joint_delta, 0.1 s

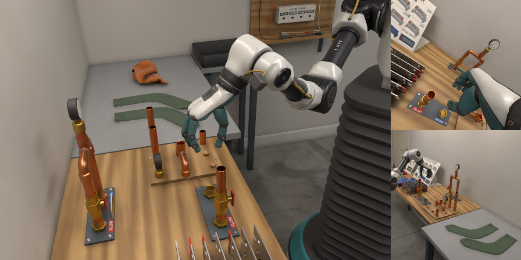R joints 58 -3 71 -21 -93 32, 668 -260 1025, 4 5 -100, 81 -58 0, 36, tips 15 21 124, 21 72 126, 4 73 126, -13 73 122, -27 75 109. Torso joints 325. Base. Camera 1144 163 1447, -62 -60 -52, -68 74 -4

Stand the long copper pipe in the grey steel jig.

R491570536558474465501t500499500i500500500m500500500r500500500l500500500 B500500500
